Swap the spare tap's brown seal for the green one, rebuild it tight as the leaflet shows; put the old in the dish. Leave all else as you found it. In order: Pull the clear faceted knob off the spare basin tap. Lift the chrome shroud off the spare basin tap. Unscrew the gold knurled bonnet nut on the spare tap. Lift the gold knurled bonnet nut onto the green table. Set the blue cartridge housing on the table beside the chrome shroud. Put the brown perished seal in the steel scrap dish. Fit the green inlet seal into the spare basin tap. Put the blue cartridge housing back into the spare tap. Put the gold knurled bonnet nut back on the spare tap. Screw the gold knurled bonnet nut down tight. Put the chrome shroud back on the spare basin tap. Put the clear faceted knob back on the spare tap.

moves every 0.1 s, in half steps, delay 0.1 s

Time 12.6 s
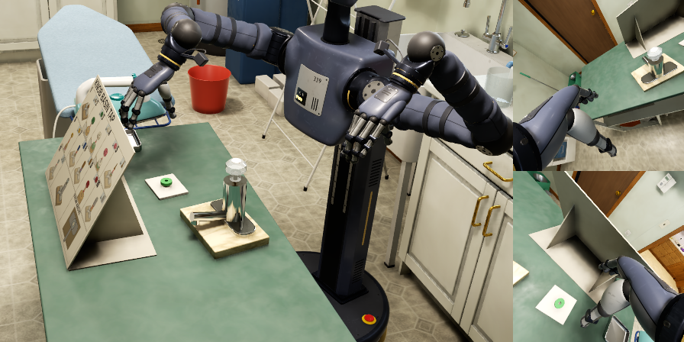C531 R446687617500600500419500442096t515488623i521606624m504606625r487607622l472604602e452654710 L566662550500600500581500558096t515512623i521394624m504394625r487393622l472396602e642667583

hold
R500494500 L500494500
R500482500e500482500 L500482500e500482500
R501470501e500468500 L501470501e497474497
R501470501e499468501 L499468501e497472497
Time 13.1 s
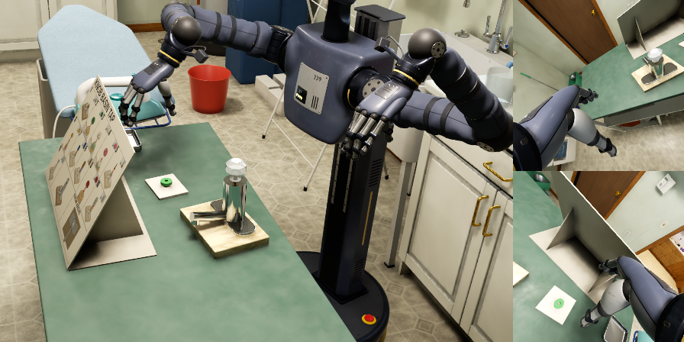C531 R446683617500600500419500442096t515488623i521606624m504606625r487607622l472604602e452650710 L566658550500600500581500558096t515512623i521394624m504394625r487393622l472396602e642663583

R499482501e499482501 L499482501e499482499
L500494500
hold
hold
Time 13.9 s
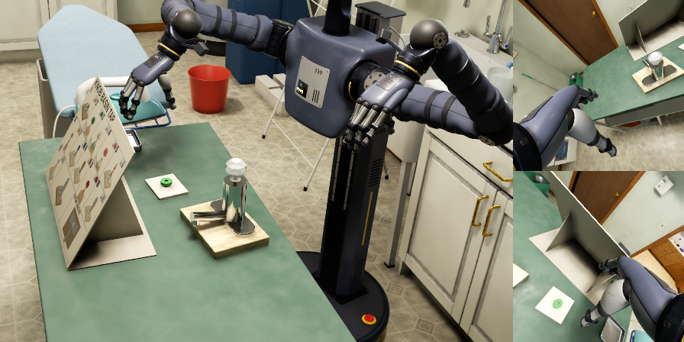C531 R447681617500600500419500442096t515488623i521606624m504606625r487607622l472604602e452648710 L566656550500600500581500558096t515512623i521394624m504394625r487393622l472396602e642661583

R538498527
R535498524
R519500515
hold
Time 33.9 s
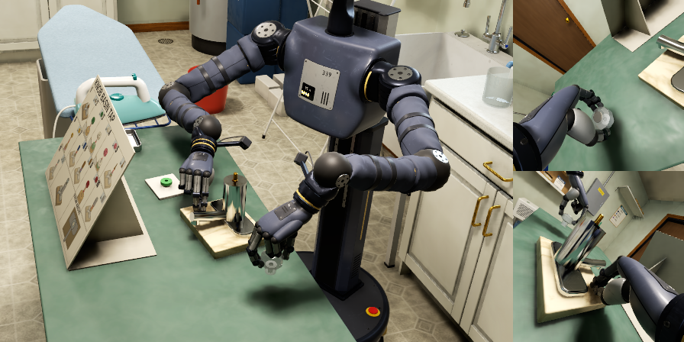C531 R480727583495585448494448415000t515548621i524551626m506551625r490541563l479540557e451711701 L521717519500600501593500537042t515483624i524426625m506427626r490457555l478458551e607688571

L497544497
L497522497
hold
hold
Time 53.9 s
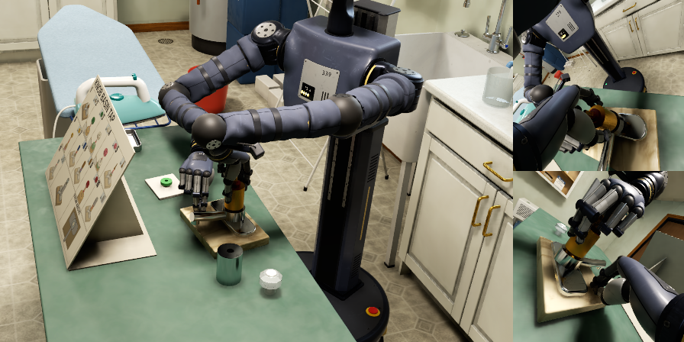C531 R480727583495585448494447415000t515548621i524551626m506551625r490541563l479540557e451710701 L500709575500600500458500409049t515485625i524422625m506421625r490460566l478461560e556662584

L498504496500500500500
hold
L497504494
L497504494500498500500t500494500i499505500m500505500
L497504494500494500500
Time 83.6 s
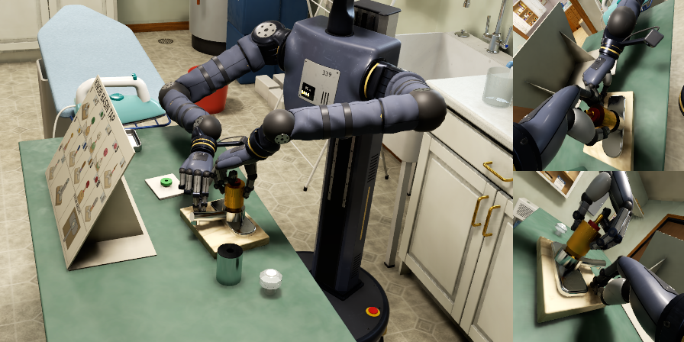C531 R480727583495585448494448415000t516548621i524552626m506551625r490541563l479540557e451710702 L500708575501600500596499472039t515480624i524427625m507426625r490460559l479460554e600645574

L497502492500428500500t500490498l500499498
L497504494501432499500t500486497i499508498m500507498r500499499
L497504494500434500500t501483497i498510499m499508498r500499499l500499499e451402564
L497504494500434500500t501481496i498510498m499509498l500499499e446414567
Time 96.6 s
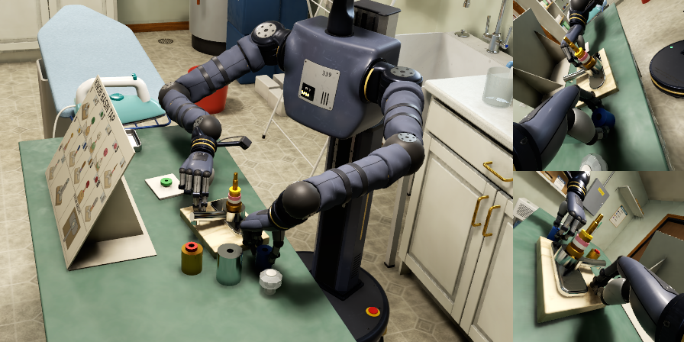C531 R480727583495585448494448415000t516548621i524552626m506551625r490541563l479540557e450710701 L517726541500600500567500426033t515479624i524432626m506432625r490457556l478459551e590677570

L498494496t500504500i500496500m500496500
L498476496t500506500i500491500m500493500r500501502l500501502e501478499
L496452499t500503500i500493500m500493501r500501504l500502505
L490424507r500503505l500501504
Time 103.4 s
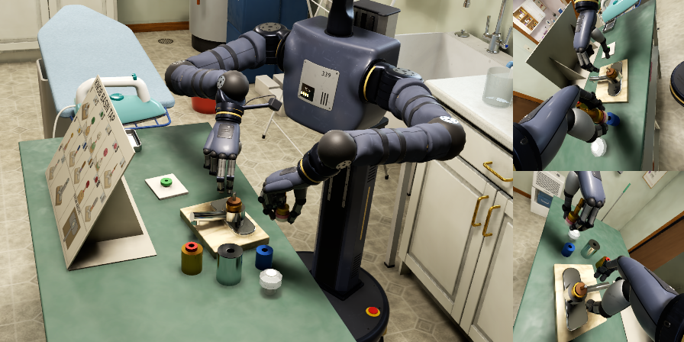C531 R496704576500600494487494401046t515516624i524577626m506578625r490540566l479539560e461681670 L526701542500600500588500453022t515473624i524436625m506436626r490457556l478458551e610665570

R508516497504500498500
R504520498
R504522498501500501500 Lt502489497i498506498m500507497
R503524500
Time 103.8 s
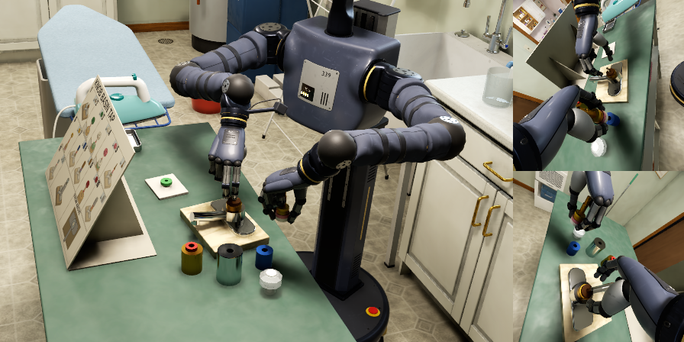C531 R499708575500600500487500401046t515516624i524577626m506578625r490540566l479539560e464681667 L526701542500600500588500453022t515473624i524436625m506436625r490457556l478458551e610665570

R501524501500500500500
R500520500
R500516500
R500514500
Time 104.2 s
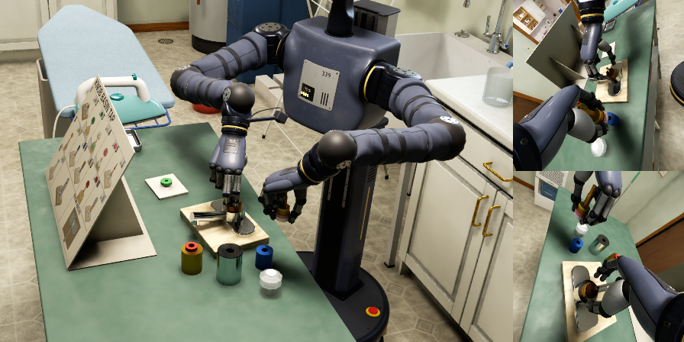C531 R499713575500600500487500401046t515516624i524577626m506578625r490540566l479539560e464684668 L526701542500600500588500453022t516473624i523436625m506436625r490457556l478458551e610665570

R500510503
hold
R500500500
Lt500488497m500505498
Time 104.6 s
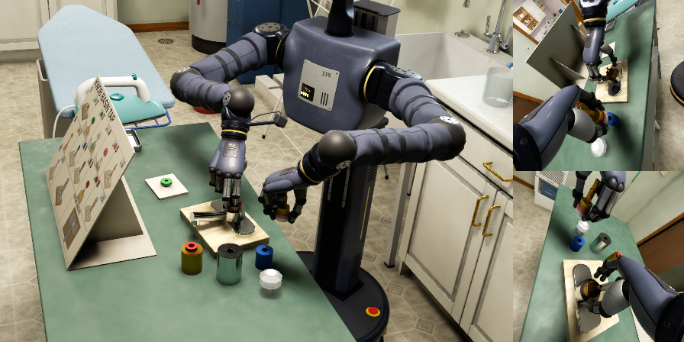C531 R499714575500600500487500401046t515516624i524577626m506578625r490540566l479539560e464685668 L526701542500600500588500453022t516473624i523436625m506436625r490457556l478458551e610665570

hold
hold
L500498503
L503496506
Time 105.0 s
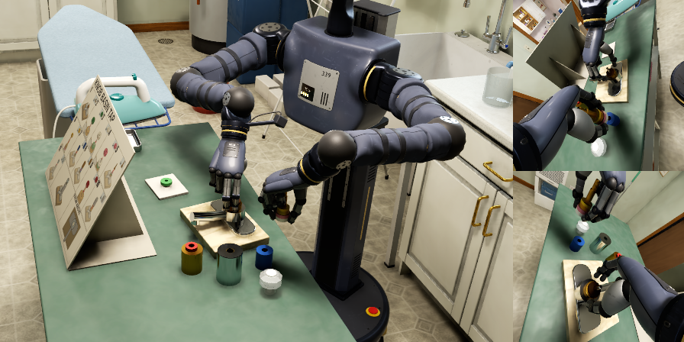C531 R499714575500600500487500401046t515516624i524577626m506578625r490540566l479539560e464685668 L526701542500600500588500453022t515473624i523436625m506436625r490457556l478458551e610665570

L503494506
hold
hold
Ri500498500
Rt500505500i500494500m500495500
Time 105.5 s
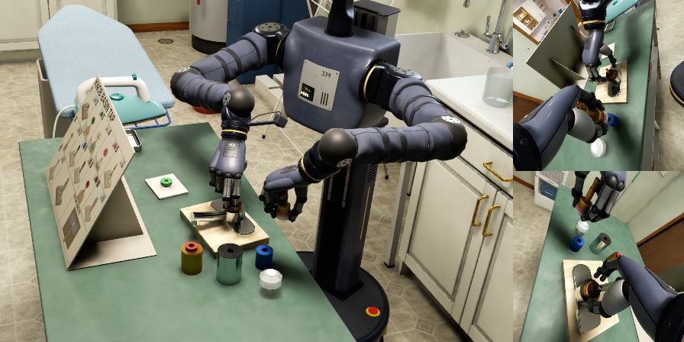C531 R499714575500600500487500401046t515516624i524576626m506578625r490540566l479539560e464685668 L526701543500600500588500453022t515473624i523436625m506436625r490457556l478458551e611665570

hold
Ri500494499
Rt500504500i500494500m500495500
Ri500494500
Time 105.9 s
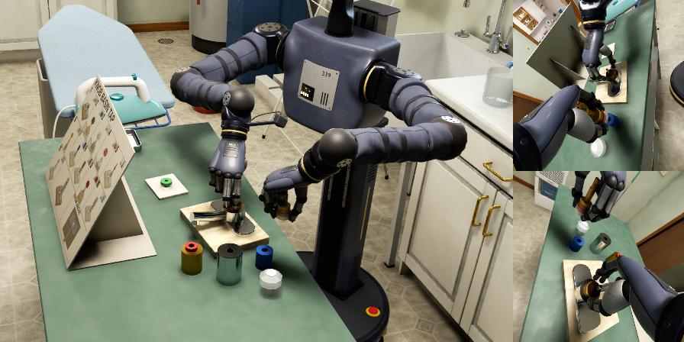C531 R499714575500600500487500401035t515521624i524569625m506572625r490540566l479539560e464685668 L526701543500600500588500453022t515473624i523436625m506436625r490457556l478458551e611665570

Rt500504500m500496500
Rt500504500i500494500m500495500
Rt500504500i500494500
Rt500499500i500499499m500495500
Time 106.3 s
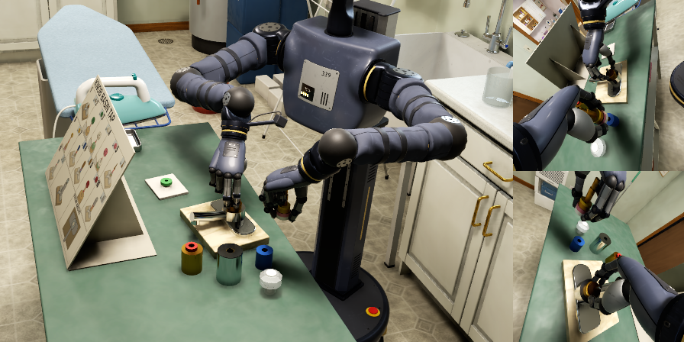C531 R499714575500600500487500401026t515524624i524564626m506566625r490540566l479539560e464685668 L526701543500600500588500453022t515473624i523436625m506436625r490457556l478458551e611665570

Ri499500499m500495500
hold
Rt500505499i499496499m500499499
Rt500509498i499493499m500498498r500500498l500501498
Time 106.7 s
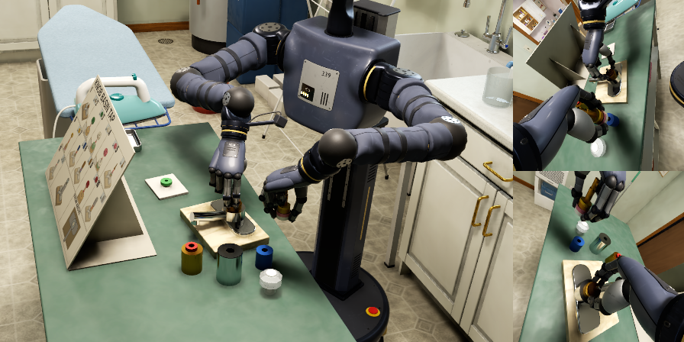C531 R499714575500600500487500401027t515523624i524565625m506564626r490540566l479539560e464685668 L526701543500600500588500453022t515473624i523436625m506436625r490457556l478458551e611665570

Rr500500497l501500497 Lt499488497i500505499
R500498503t501506499i500495499
R500494503t501504500r500500497l501500497
R499482501
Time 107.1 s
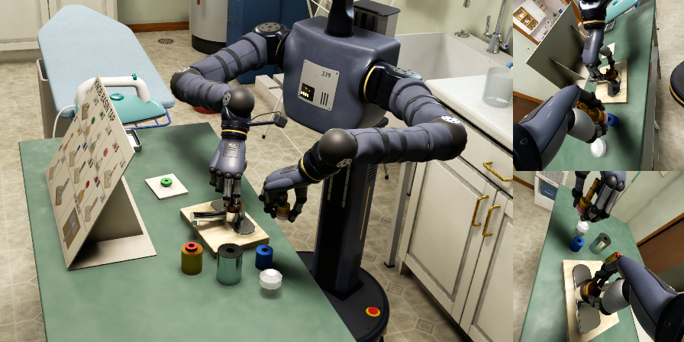C531 R499714575500600500487500401024t515526624i524564626m506565625r491540563l479539557e464685668 L526701543500600500588500453022t514473624i524436625m506436625r490457556l478458551e611665570

R499468501i499495499r499501498
R500458503m500499500l500501499 Lt502489498m500507498
R499452504e499470499
R485456519r500501499e485472510
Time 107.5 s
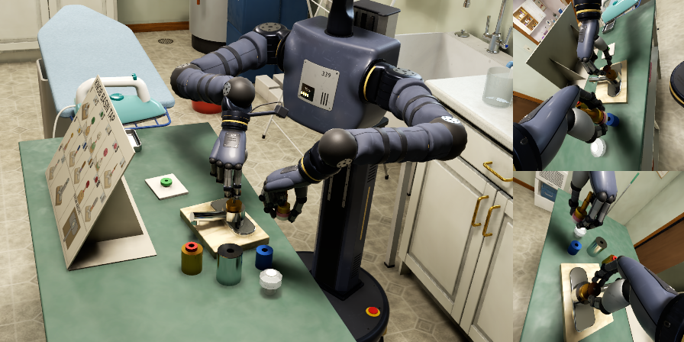C531 R499707575500600500487500401024t515525624i524564626m506564625r490540561l479540555e464682667 L526701543500600500588500453022t514473624i524436625m506436625r490457556l478458551e611665570

R466470539500502500500
R444490563t501505499
R426506585500504500500
R417518598
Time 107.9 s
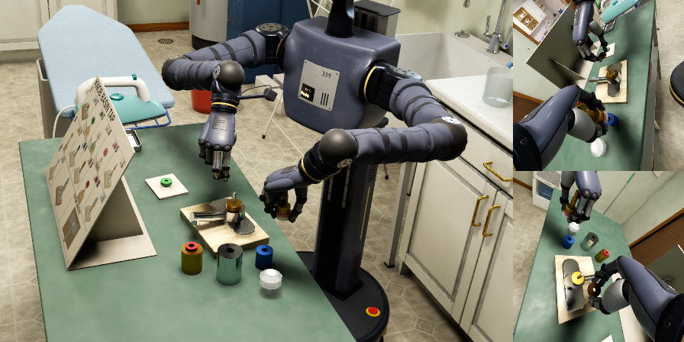C531 R488703588500600500485500401024t515525625i524563626m506564625r490541560l479540555e453681679 L526701543500600500588500453022t514473625i524436625m506436625r490457556l478458551e611665570

R414518601501504499500t501506498i499495498r500501499l500500499e436522610
R414520601501504499500t501507498i499494498r500501498e444516615
R414520601500504500500t501508498i499493498m500498500l500501498e454516619
R414520601501504501500t501508499e465516623
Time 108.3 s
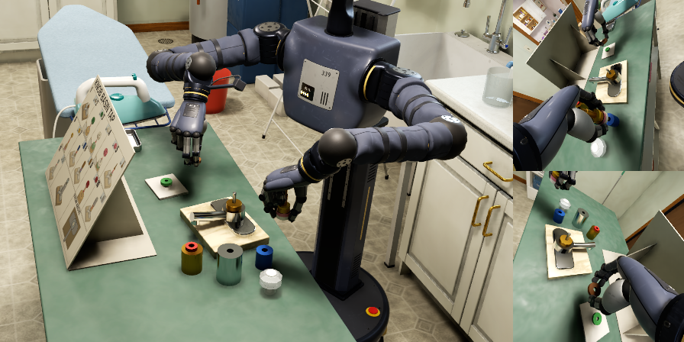C531 R469707610500600499482499402023t515525624i524563625m506564625r490542559l478540553e441685704 L526701543500600500588500453022t514473625i524436625m506436625r490457556l478458551e611665570

R413520602503504500500t501507499m500499500e476510623
R414518601501504499500t501508499m500499500e486504626
R414520601t501506499i499495499e496500627 Lt502488497m500506497
R413520599500504500500r500500501l500499501e506494626
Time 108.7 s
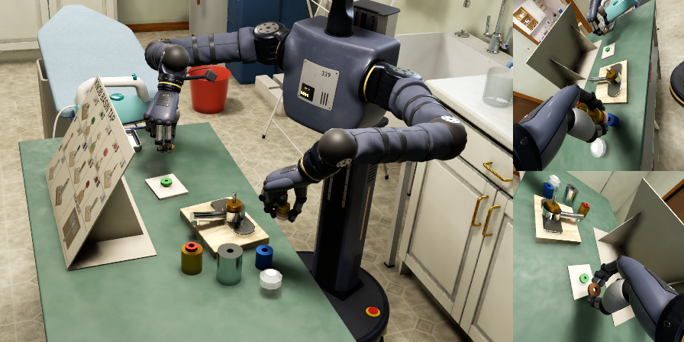C531 R450711633500600499479500402023t515525624i525563626m506563625r490542558l478541553e438686733 L526701543500600500588500453022t514473625i524436625m507436625r490457556l478458551e611665570

R413520599
R416518599501504501500
R416518599503504500500
R420520595501504499500
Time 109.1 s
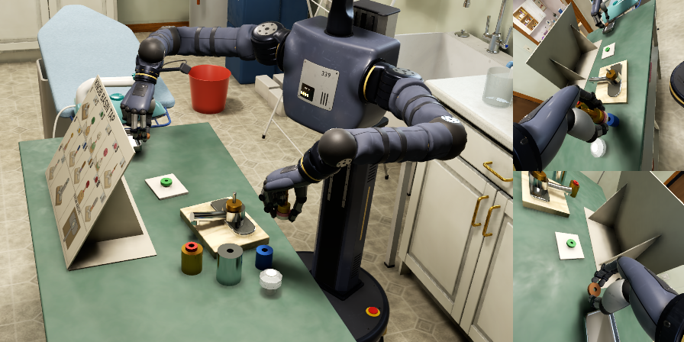C531 R434715653500600500476500403023t515525624i525563626m506563625r490542559l478540553e441684752 L526701543500600500588500453022t515473625i524436625m507436625r490457556l478458551e611665570

R426524585500504500500
R445532561
R471540534
R489534512
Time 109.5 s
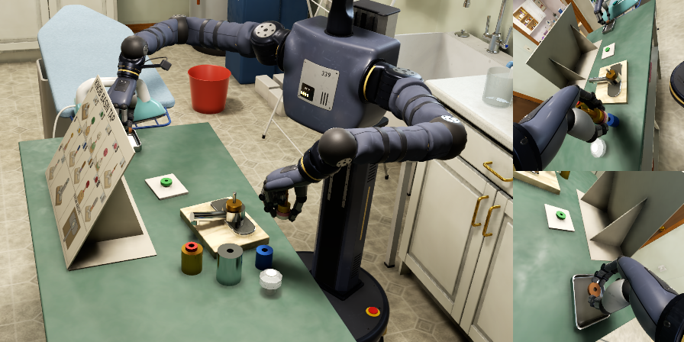C531 R420723670500600500474500403023t515525624i525563626m506563625r490542559l478540554e448680769 L526701543500600500588500453022t515473625i524436625m507436625r490457556l478458551e611665570

R499516501
hold
hold
hold
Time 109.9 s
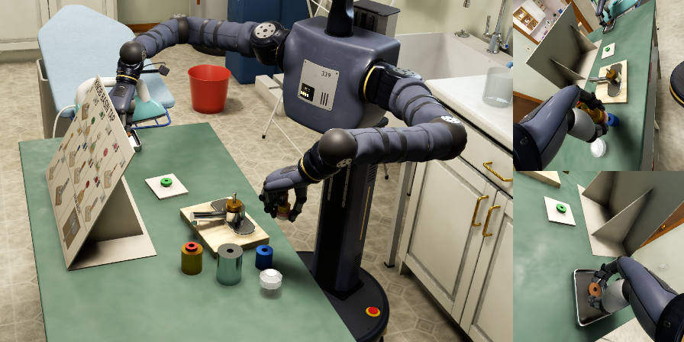C531 R419725670500600500474500403023t515525624i525563626m506563625r490542559l478540554e448680769 L526701543500600500588500453022t515473625i524436625m507436625r490457556l478458551e611665570

hold
R497512503500502500500
R497522506t502506499
R496526507500502500500
R496526507500502500500
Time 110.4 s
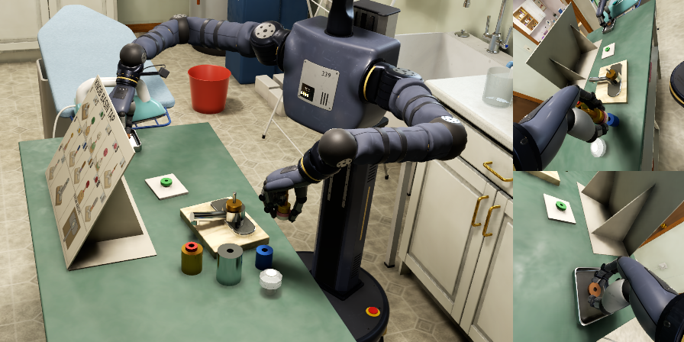C531 R419727670500600500474500404023t515525624i525563626m506563625r490542559l478540554e449680770 L526701543500600500588500453022t515473625i524436625m507436625r490457556l478458551e611665570

R499516504
hold
hold
R500500500t501503499i499497499m500499500
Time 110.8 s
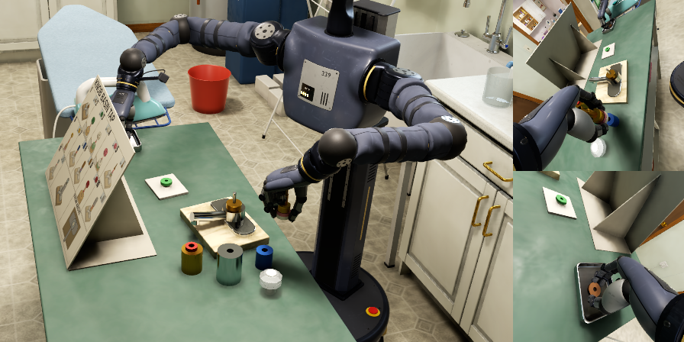C531 R419731671500600500473500404023t516525624i525563626m506563625r490542559l478540554e449681770 L526701543500600500588500453022t515473625i524436625m507436625r490457556l478458551e611665570

R500498500t499500500i500500501m500500501
Rt500499500i500502500m500502500
R500498500t500497500i500503500m500503500
R500496500t500496500i500504499m500505499
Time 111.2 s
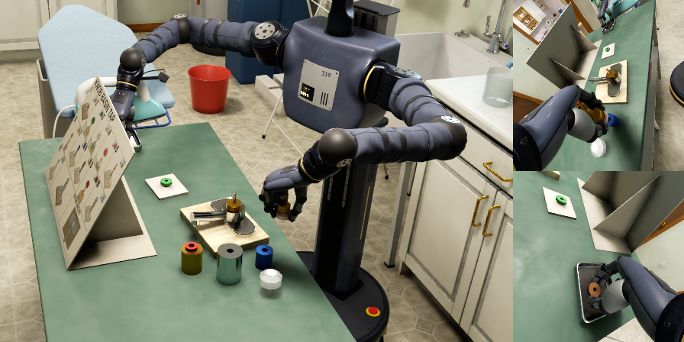C531 R418730671500600500473500404026t516524624i525564626m506564626r490542559l478540554e449681770 L526701543500600500588500453022t515473625i524436625m507436625r490457556l478458551e611665570

R500490500t500493500i500511499m500509500r500499502l500500501 Li498506498
R500470500t500492500i500513500m500512500r500500502l501499503
R503452497t500495500i499510500r500500502l501498503
R516454477r500500502l501498503
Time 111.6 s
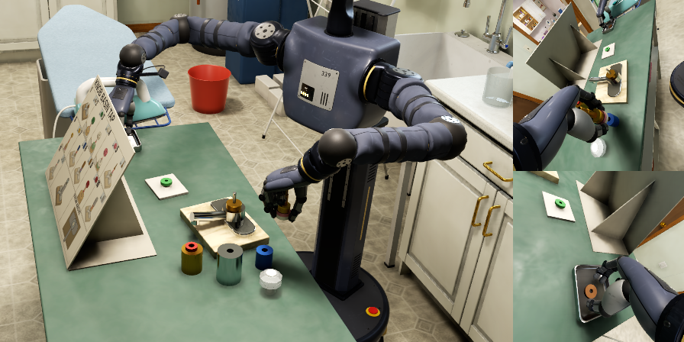C531 R418726671500600500473500404045t516516624i525576626m506575626r490542561l479540555e449680770 L526701543500600500588500453022t515473625i523436625m507436625r490457556l478458551e611665570

R534466452500496500500t499500500l500500502
R551482425500494500500r500500502l500500502e472518439
R567494402500492500500r500500502e468524418
R576498390500492500500l500500502
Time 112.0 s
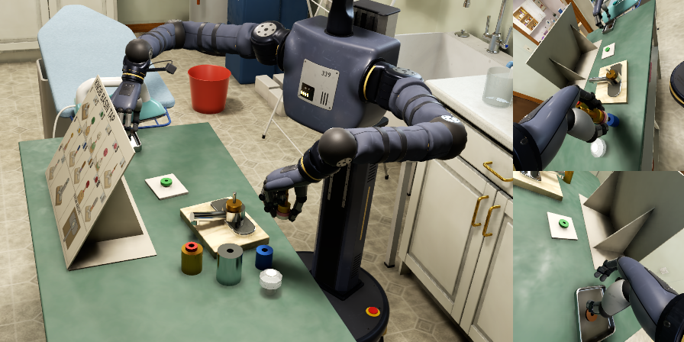C531 R429720655500600500477500403048t515515624i524578626m506578625r490541563l479538558e443684757 L526701543500600500588500453022t515473625i523436625m507436625r490457556l478458551e611665570

R577498388500492500500r500500502
R575498387500492500500r500499501
R576500390500492500500r500499501
R572502397499492501500r500499501
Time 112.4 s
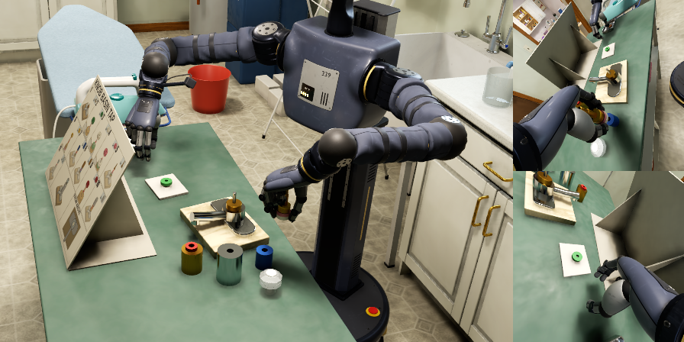C531 R446720630500600501483501401048t515515624i524578626m506578625r490541565l478539560e439690731 L526701543500600500588500453022t515473625i523436625m507436625r490457556l478458551e611665570

R561506412499492501500e505506406
R541518442
R520530472
R507522493499500499500
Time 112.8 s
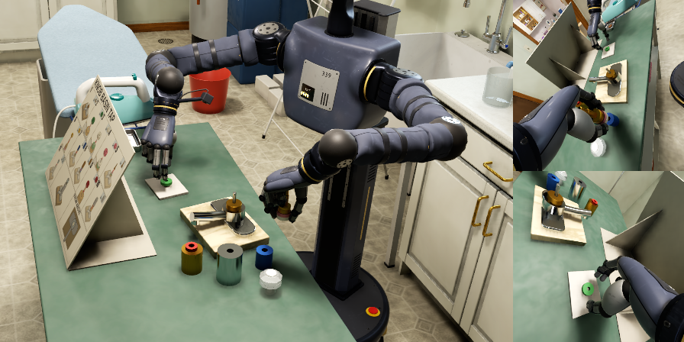C531 R455723616500600501486501401048t515515624i524579626m506578625r490540566l478539560e440693716 L526701543500600500588500453022t515473625i523436625m507436625r490457556l478458551e611665570

hold
hold
R501500501
R501502501t500504500i500495500m500495500
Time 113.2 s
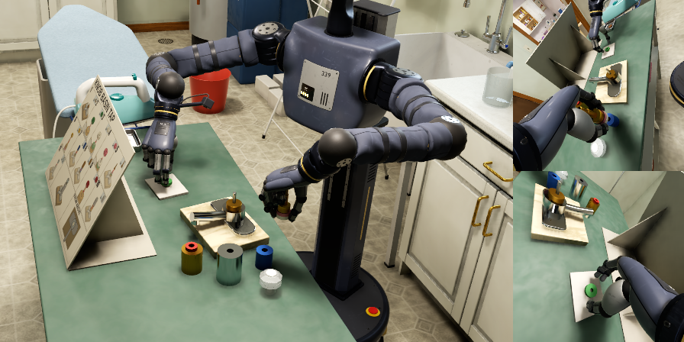C531 R455724616500600500486500401048t515515624i524579626m506578625r490540566l478539560e440693716 L526701543500600500588500453022t515473625i523436625m507436625r490457556l478458551e611665570

R499510501t500505500i500494500
R499516501t500505500m500495500
R500518500t500505500i500494500m500495500
R500516500t500504500i500494500m500495500
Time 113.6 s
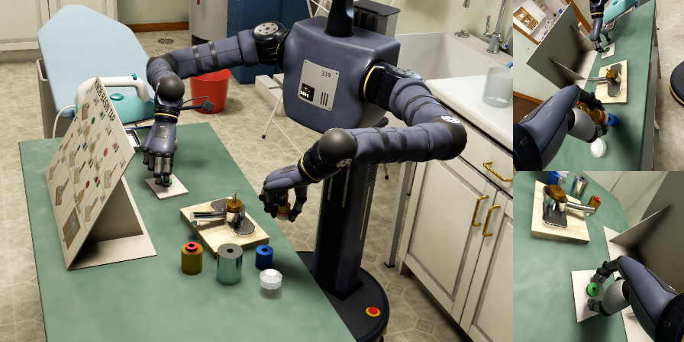C531 R455727616500600500486500401038t515520624i524573626m506573625r490540566l478539560e440694717 L526701543500600500588500453022t515473625i523436625m507436625r490457556l478458551e611665570

R500510500t500504500i500494500m500495500
Rt500505500i500494500m500495500
Rt500505500i500494500m500495500
Rt500505500i500494500m500495500 Lt500488497i500505499m499505499
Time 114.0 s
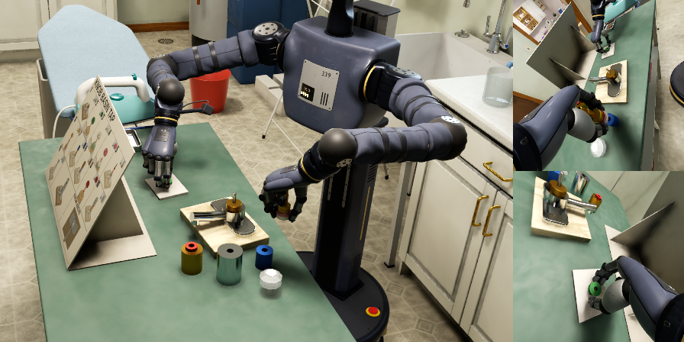C531 R455729616500600500486500401025t515525625i524565626m506566626r490540566l478539560e440695717 L526701543500600500588500453022t515473625i523436625m507436625r490457556l478458551e611665570

Rt500500499i500498500m500495500
Ri500499499m500494499
Rt501507499i499495499m500498499
Rt501511499i499495499r500500497l501501498
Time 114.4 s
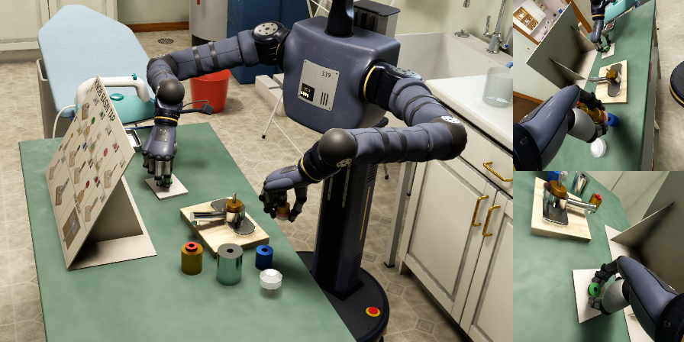C531 R455729616500600500486500401024t515524624i524563626m506562626r490540566l478539560e440695717 L526701543500600500588500453022t514473624i524436625m506435626r490457556l478458551e611665570

R501496501t500509499
R503476500l501500497
R505456494r500500497l500500498
R526450475i500494498l500500498
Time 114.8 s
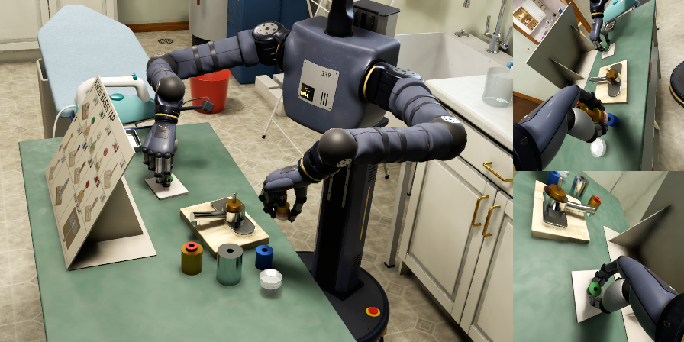C531 R456724615500600500486500401023t514526625i524564626m506564626r491540563l479539557e440693716 L526701543500600500588500453022t514473624i524436625m506435626r490457556l478458551e611665570

R551452454
R573456437t502507499r499501498l500501498
R585460424
R591460418m500497499e539470394
